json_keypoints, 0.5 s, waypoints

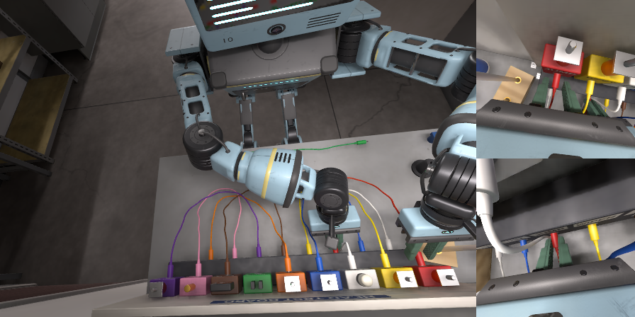R 647 117 46, 50 13 -86, 1 -99 -14, 12. L 681 255 165, 49 0 -87, -1 -100 -1, 27. Base. Camera 676 -50 734, -41 -10 -91, 5 99 -14
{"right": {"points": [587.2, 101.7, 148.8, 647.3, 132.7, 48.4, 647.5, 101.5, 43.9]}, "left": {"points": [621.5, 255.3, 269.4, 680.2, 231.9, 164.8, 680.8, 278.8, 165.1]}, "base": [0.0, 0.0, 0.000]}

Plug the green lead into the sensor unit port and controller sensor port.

{"right": {"points": [585.9, 101.9, 149.1, 645.7, 140.1, 49.5, 645.9, 94.0, 42.9]}, "left": {"points": [621.3, 255.3, 269.8, 680.0, 232.0, 165.1, 680.6, 278.9, 165.5]}, "base": [0.2, 0.0, 0.000]}
